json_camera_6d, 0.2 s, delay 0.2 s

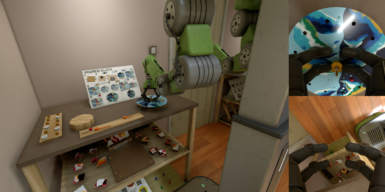R 522 -100 1032, 5 94 34, 1 34 -94, 30, tips 18 -23 131, 18 23 131, -18 23 131, -18 -23 131. L 45 35 872, 4 96 28, -97 -3 23, 15, tips 18 16 131, 18 -15 130, -18 -17 131, -18 18 131. Base. Camera 1211, -5 -94 -34
{"right": {"position": [0.522, -0.100, 1.032], "rotation": [0.999, -0.051, -0.009, 0.009, 0.343, -0.939], "gripper": 0.030, "thumb": [0.018, -0.023, 0.131], "index": [0.018, 0.023, 0.131], "middle": [-0.018, 0.023, 0.131], "ring": [-0.018, -0.023, 0.131]}, "left": {"position": [0.045, 0.035, 0.872], "rotation": [-0.228, 0.280, -0.932, -0.973, -0.027, 0.230], "gripper": 0.015, "thumb": [0.018, 0.016, 0.131], "index": [0.018, -0.015, 0.130], "middle": [-0.018, -0.017, 0.131], "ring": [-0.018, 0.018, 0.131]}, "base": [0.000, 0.000, 0.000]}

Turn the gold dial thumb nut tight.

{"right": {"position": [0.522, -0.100, 1.032], "rotation": [0.999, -0.052, -0.009, 0.010, 0.343, -0.939], "gripper": 0.030, "thumb": [0.018, -0.023, 0.131], "index": [0.018, 0.023, 0.130], "middle": [-0.018, 0.023, 0.130], "ring": [-0.018, -0.022, 0.131]}, "left": {"position": [0.033, 0.032, 0.882], "rotation": [-0.903, 0.127, -0.410, -0.429, -0.284, 0.858], "gripper": 0.015, "thumb": [0.018, 0.016, 0.131], "index": [0.018, -0.016, 0.130], "middle": [-0.018, -0.007, 0.126], "ring": [-0.018, 0.008, 0.126]}, "base": [0.000, 0.000, 0.000]}
